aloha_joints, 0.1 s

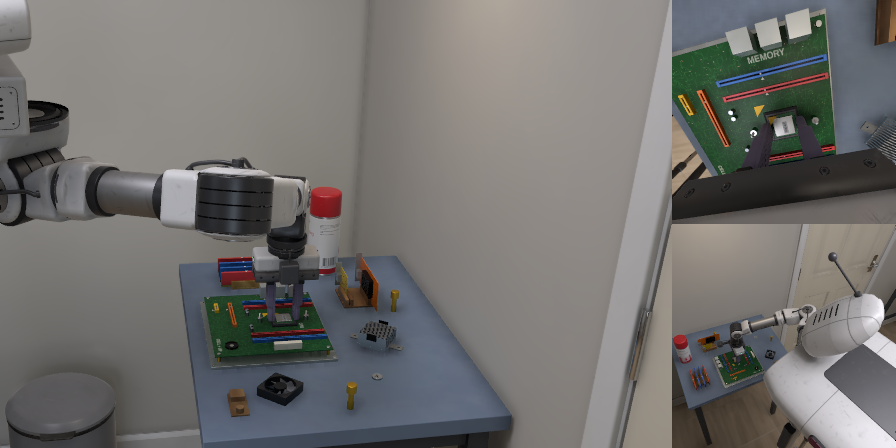R joints 59 99 -105 120 -90 72 -16, 656 -5 36, 1 2 -100, 97 -24 0, 33. Torso joints 620. Base. Camera 99 -1207 725, 44 82 -36, 89 -46 6
[1.033, 1.723, -1.830, 2.100, -1.563, 1.253, -0.280, 0.30, 0.620, 0.000, 0.000, 0.000]

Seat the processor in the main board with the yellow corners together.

[1.042, 1.739, -1.805, 2.108, -1.538, 1.265, -0.289, 0.30, 0.620, 0.000, 0.000, 0.000]
